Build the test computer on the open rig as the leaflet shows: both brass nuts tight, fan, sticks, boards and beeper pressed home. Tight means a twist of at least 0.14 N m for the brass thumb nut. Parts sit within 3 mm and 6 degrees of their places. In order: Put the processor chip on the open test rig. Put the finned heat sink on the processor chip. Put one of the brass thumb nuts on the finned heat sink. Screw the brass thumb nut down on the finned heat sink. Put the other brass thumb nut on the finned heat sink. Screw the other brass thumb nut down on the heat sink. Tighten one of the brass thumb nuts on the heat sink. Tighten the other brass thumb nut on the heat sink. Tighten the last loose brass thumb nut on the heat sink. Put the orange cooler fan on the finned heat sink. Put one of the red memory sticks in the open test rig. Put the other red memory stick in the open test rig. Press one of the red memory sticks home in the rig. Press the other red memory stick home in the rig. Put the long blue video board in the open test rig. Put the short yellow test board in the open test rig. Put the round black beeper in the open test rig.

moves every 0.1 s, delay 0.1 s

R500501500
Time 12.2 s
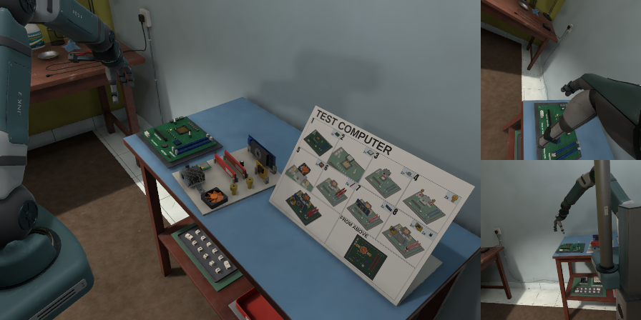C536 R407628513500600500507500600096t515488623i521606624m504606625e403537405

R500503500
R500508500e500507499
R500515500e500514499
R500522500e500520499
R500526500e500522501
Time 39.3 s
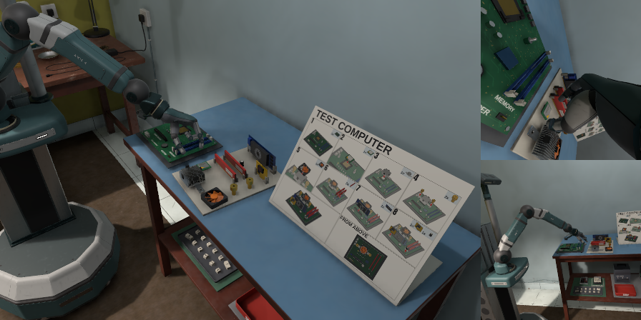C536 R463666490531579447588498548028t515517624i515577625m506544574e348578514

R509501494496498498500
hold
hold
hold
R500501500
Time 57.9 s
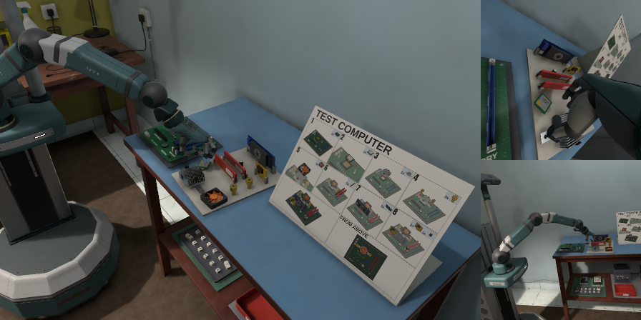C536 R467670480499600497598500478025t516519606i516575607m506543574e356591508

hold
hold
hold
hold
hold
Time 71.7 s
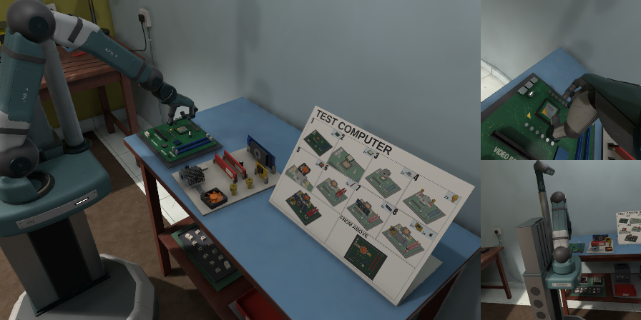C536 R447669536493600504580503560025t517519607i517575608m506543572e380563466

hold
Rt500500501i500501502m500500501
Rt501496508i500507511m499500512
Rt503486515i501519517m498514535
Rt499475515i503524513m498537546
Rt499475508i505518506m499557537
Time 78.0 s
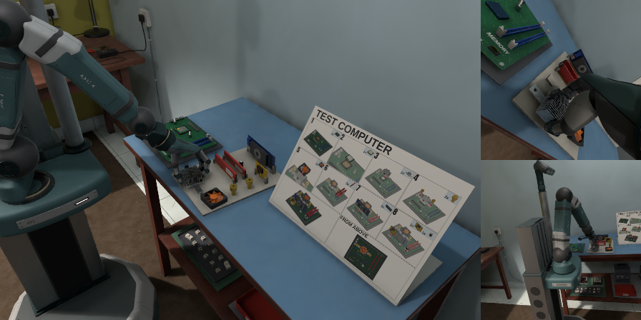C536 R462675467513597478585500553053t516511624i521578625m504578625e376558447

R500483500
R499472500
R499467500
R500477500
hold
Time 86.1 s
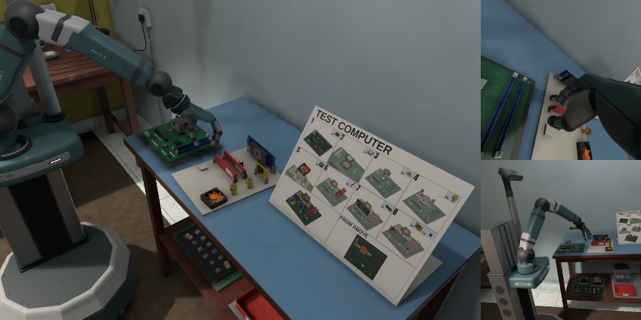C536 R472663493504599488599498516034t515523624i521571625m504572625e363569491

R528502448504514500500
R528503448504513500500
R528503448503513500500
R528502448503513500500
R527502448504512500500
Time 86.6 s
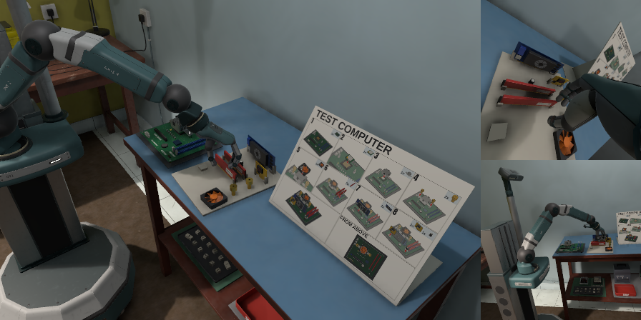C536 R487664466500600495600499490034t515523624i521571625m504572625e375579481

R521503459503509500500
R510502479
R501500495500501499500
hold
hold
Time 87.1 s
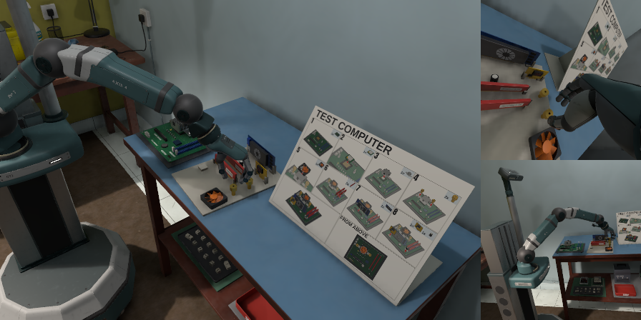C536 R494664453500600499598500479034t515523624i521571625m504572625e382588475

hold
R499510499
R498519499
R499520499
R499514500
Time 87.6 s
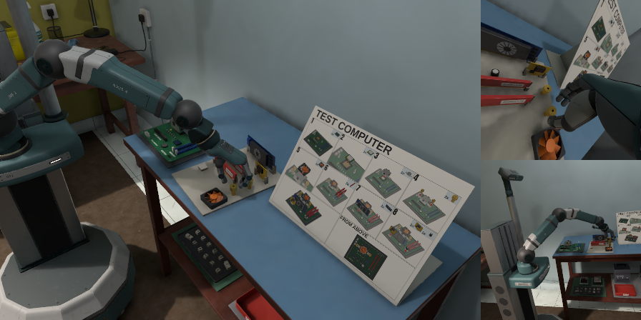C536 R493669453500600499598500479034t515523624i521571625m504572625e383588475

R500510500
R500508500
R500505500
hold
hold
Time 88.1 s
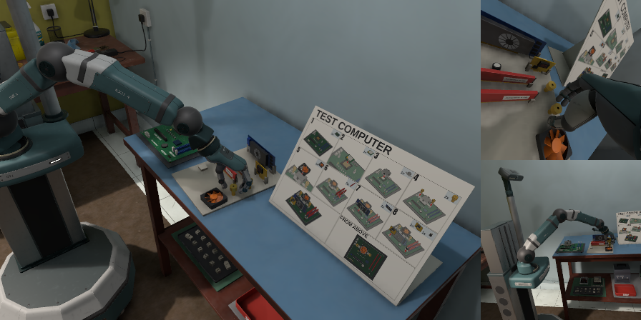C536 R493673453500600499598500479034t515523624i521571625m504572625e384590474

Rt500504500i500496500m500495500
hold
Rt500504500i500496500m500495500
Rt500504500i500496500m500495500
Rt500504500i500496500m500495500
Rt500504500i500496500m500495500
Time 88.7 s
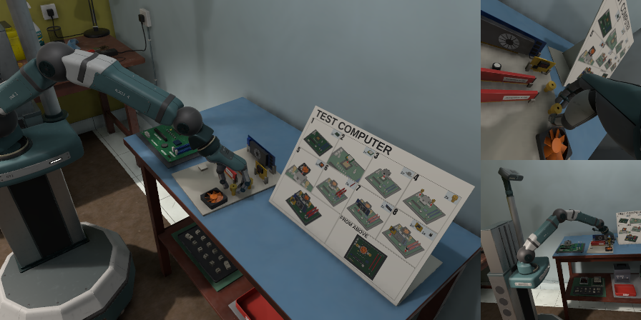C536 R493673453500600499598500479022t515528624i521566625m504565625e384590474

Rt500504500i500496500m500495500
Rt500504500i500496500m500495500
Rt499500500i500499500m500499500
Rt500505498i500497499m500499499
Rt501510497i500494498m500498498
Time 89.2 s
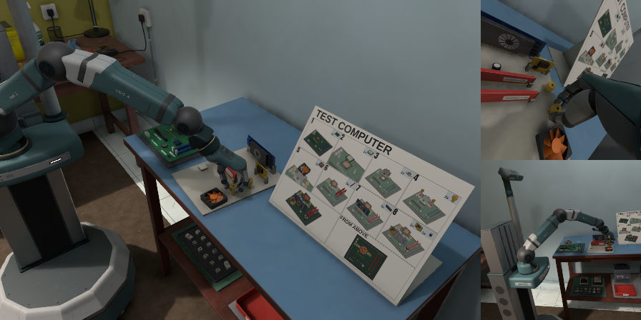C536 R493673453500600499598500479017t515530625i521563626m504560626e384590474

Rt501513496i499492497m500496498
hold
hold
Rt501512497i500492498
hold
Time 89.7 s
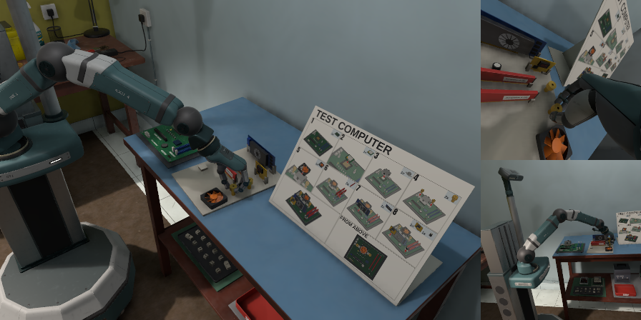C536 R493673453500600499598500479014t516532624i521562625m504560625e384590474

hold
hold
R500493499
R500485500
R499487500
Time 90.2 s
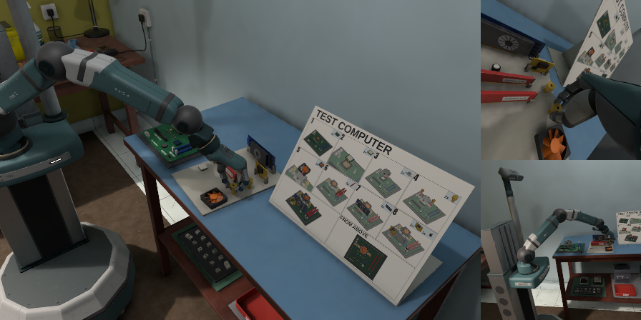C536 R494671453500600499598500479014t516532624i521562625m504560625e384590474

hold
hold
hold
B501500500
B510500500
B525500502
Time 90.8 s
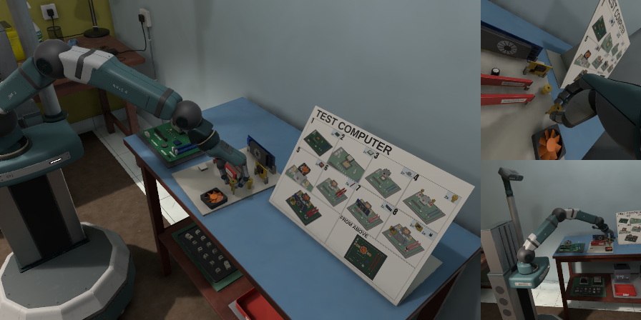C536 R493669453500600499598500479014t516532624i521562625m504560625e383588474

B537500503
B538500504
B528500503
hold
hold
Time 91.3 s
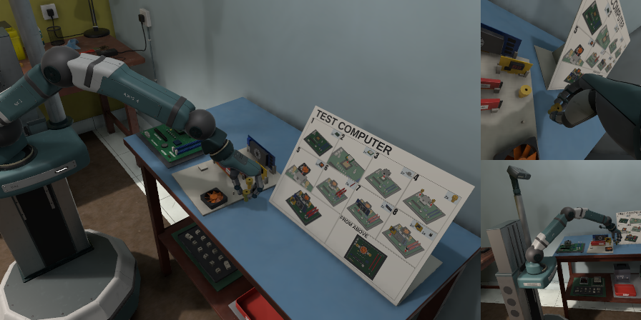C536 R503669441500600499598500480014t516532624i521562625m504560625e392588463

hold
hold
hold
hold
R497477505
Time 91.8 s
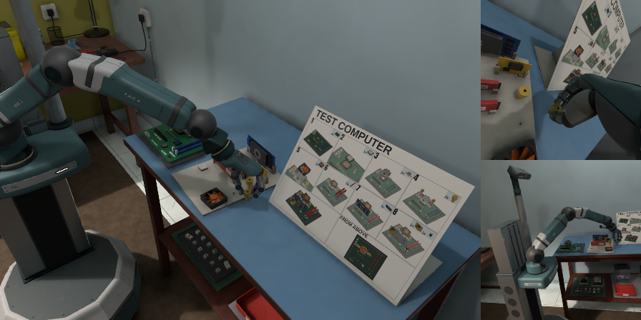C536 R503669442500600499598500480014t516532624i521562625m504560625e393588463

R493457511500499500500
R482460527500497500500
R474479541500495500500
R470492549500493500500
R468498551500492500500
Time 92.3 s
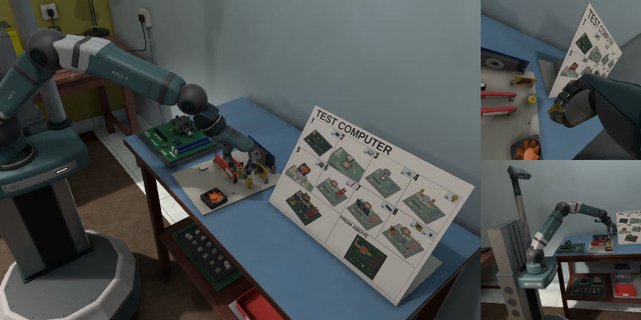C536 R497655452501600499599499485014t516532624i521562625m504560625e384578467

R468501552501492501500
R469501553501492501500
R468501553501491501500
R468501553501491500500
R468501553501490500500
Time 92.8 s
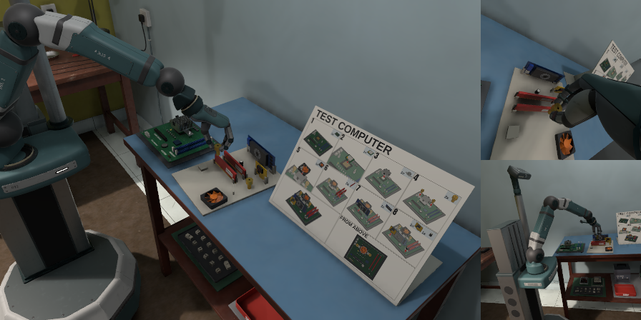C536 R480654479501600499600499500014t516532624i521562625m504560625e370567477

R469501554500490501500
R468501554500489501500
R468501554501489501500
R468500554501489500500
R468500554501489500500
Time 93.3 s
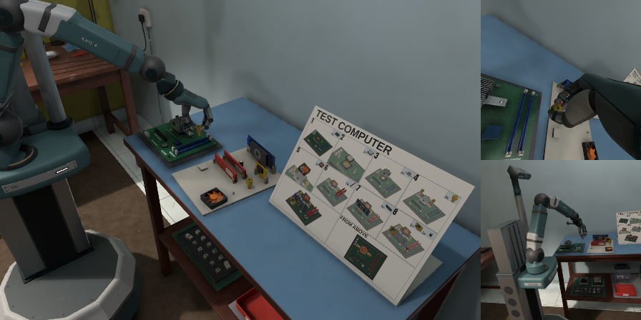C536 R463654506501600500598499519014t516532624i521562625m504560625e358561483

R468501555501488501500
R468501555501488501500
R468502555501488501500
R468504553501488500500
R473518545500489500500
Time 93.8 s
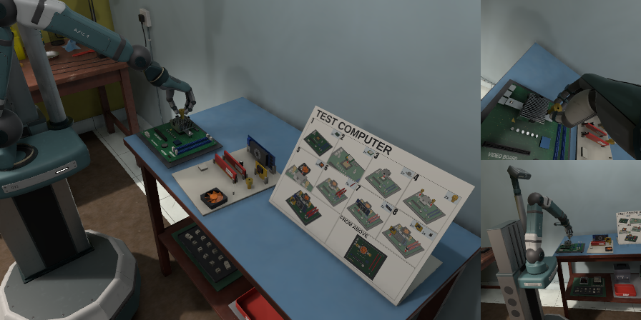C536 R447654533500600501592499539014t516532624i521562625m504560625e351559488

R480529534500492500500
R489524520501496501500
Rt500511497i499491497
R498502503
Rt500509497i499492497m501499500
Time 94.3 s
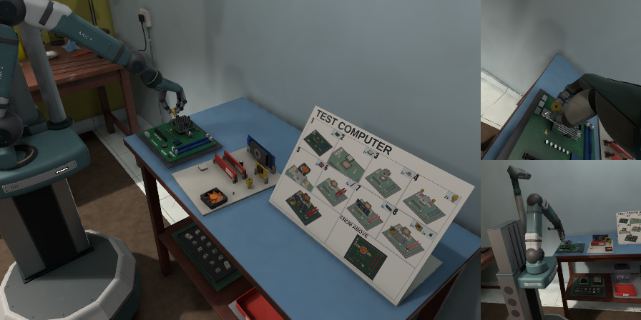C536 R438662547500600501587500550013t515533624i521562625m504559625e352560492

Rt501507498i499493498
hold
hold
R500501501
hold
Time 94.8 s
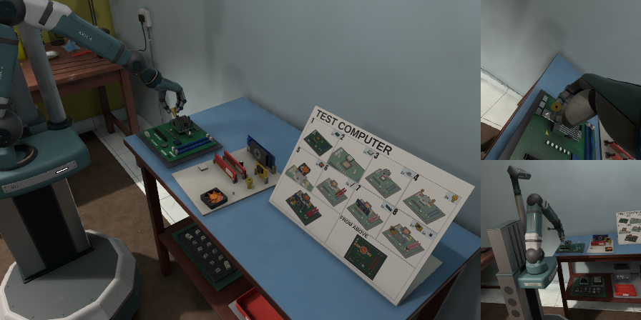C536 R438662548500600501587500550014t515532624i521562625m504560625e352560493

hold
hold
R500488500501501500500
R501476498502503500500
R505473491508513502500
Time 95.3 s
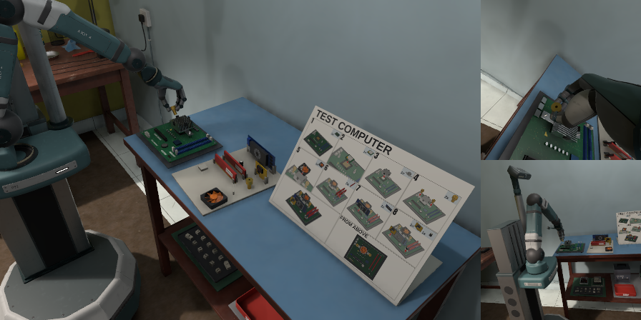C536 R438659548500600502587499549014t515532624i521562625m504560625e351560492

R510479483514523504500
R516489476517528504500
R519496470518530504500t502509497
R521500467519530503500t502510497i500492497m500498499
R521502466519529503500t502509497
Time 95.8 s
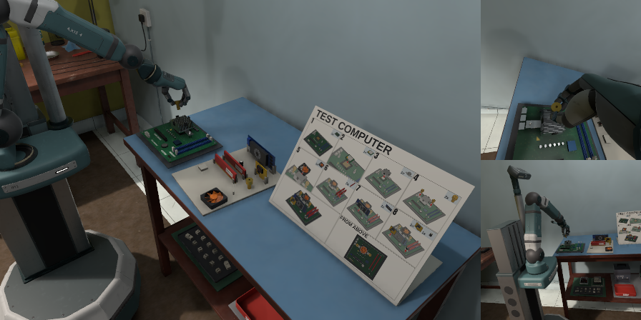C536 R445651538500595530600498505014t515532624i521562625m504560625e347558487

R520507467519529502500t502510497
R518515469519527502500t502511497i499491497m500497499
R512528477517523502500
R506537486514517501500
R503527493508509500500m500498499
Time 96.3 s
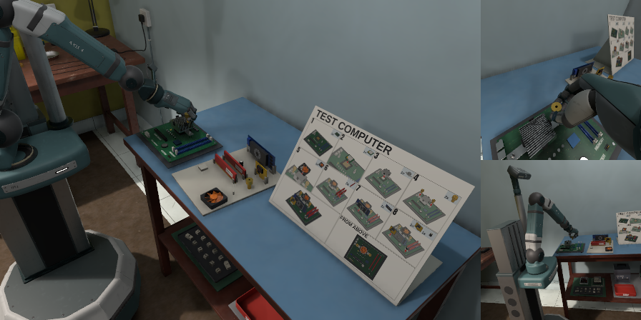C536 R454659526517581556591508460013t515532624i521562625m504559625e351559485

R501511496t502508498i500494498m500500499
hold
Rm500499500
Rt501507498
R499504499
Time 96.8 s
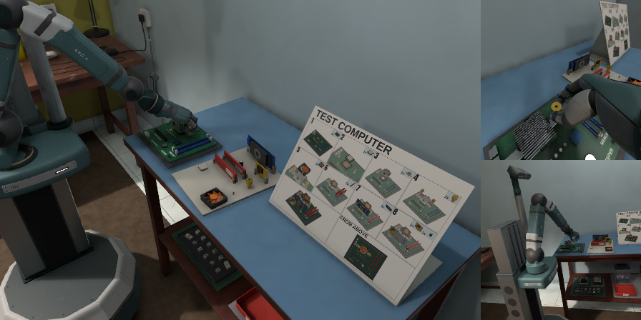C536 R454663524520578559589510456014t516532624i521563625m504560625e356561486

R498506499
R499507499
R499506500
R500505500
R500504500
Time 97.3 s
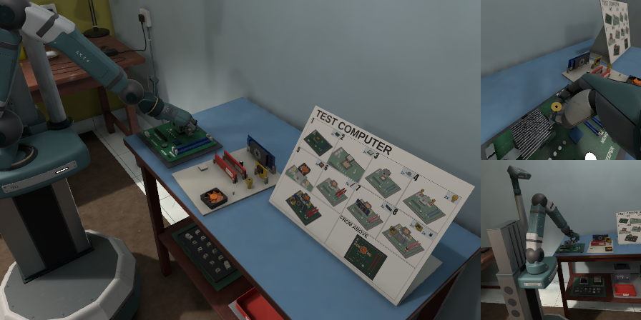C536 R454665524520578559589510456014t516532624i521562625m504559625e357561486

R500504500
R499504500
hold
R500502500
hold
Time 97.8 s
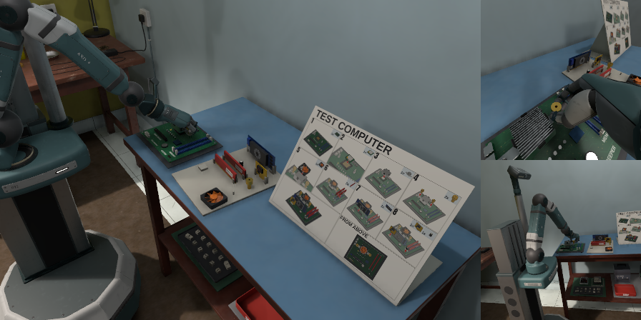C536 R454667524520578559589510456014t516532624i521562625m504559625e358562487

hold
Rt500504499i500496499
R501501499498498500500t500501500i500501500m500501500
R502500500491491500500t500498500i500502500m500502500
R502499502484484499500t500496500i500505500m500505500
R502498503481480498500
R501499503480479499500i500501500
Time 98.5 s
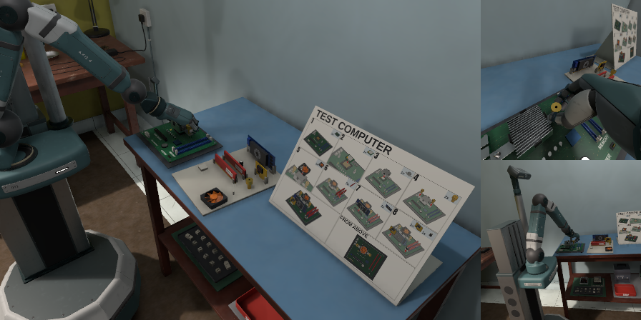C536 R454667524514585551594504466019t516529624i521565625m504561625e358562487

R501499504480478499500m500504500
R501499504481478499500t500495500i500504500m500508500
R500499504482478499500m500507500
R500499504482477499500
R500500504482477499500
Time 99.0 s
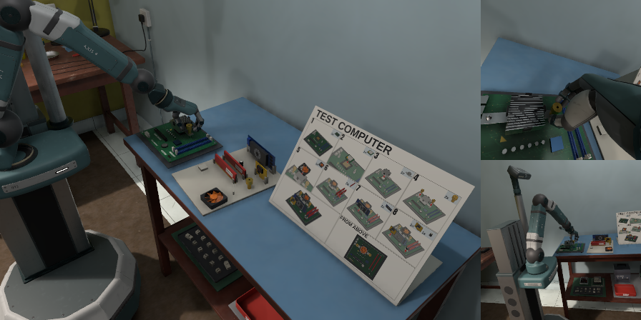C536 R454666525502598520600497506031t515524624i522570625m504570625e359562488

R500500504484479499500
R500500503490486499500
hold
hold
hold
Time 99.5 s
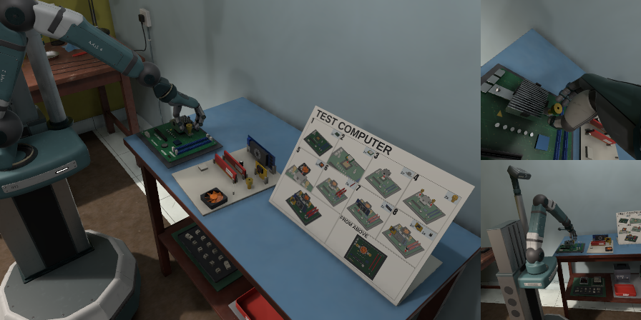C536 R455666525501600498594500535033t515523624i522571625m504572625e361563489

R502499499502502498500
R504497497503503495500
R505496497503502495500
R505497499502502496500
R506498501502501497500
